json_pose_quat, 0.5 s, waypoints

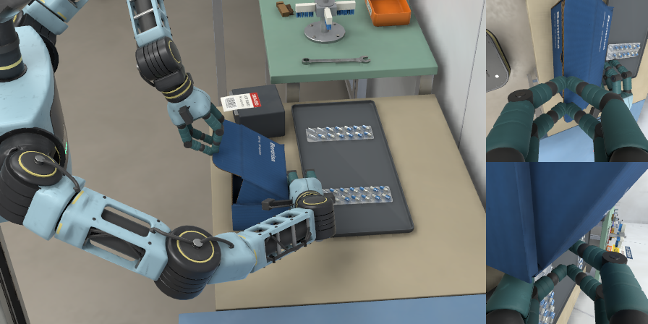R 579 -10 861, 11 90 -42, 5 42 91, 0, tips 18 -4 131, 19 7 131, -19 6 131, -19 -6 131. L 406 33 979, 39 -8 -92, 90 -18 40, 0, tips 19 5 131, 19 -6 131, -19 -6 131, -19 5 131. Base. Camera 227 -1233 1961, 15 76 -63, 98 -21 -3
{"right": {"position": [0.579, -0.010, 0.861], "rotation": [0.032, 0.049, 0.842, 0.536], "gripper": 0.000, "thumb": [0.018, -0.004, 0.131], "index": [0.019, 0.007, 0.131], "middle": [-0.019, 0.006, 0.131], "ring": [-0.019, -0.006, 0.131]}, "left": {"position": [0.406, 0.033, 0.979], "rotation": [0.156, 0.758, 0.620, 0.130], "gripper": 0.000, "thumb": [0.019, 0.005, 0.131], "index": [0.019, -0.006, 0.131], "middle": [-0.019, -0.006, 0.131], "ring": [-0.019, 0.005, 0.131]}, "base": [0.000, 0.000, 0.000]}

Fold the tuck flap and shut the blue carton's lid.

{"right": {"position": [0.580, -0.009, 0.861], "rotation": [0.032, 0.048, 0.842, 0.536], "thumb": [0.018, 0.006, 0.126], "index": [0.019, -0.009, 0.123], "middle": [-0.019, -0.011, 0.123], "ring": [-0.019, 0.008, 0.123]}, "left": {"position": [0.406, 0.033, 0.957], "rotation": [0.224, 0.740, 0.607, 0.185], "thumb": [0.019, 0.003, 0.130], "index": [0.019, -0.002, 0.129], "middle": [-0.019, -0.002, 0.129], "ring": [-0.019, 0.001, 0.129]}}
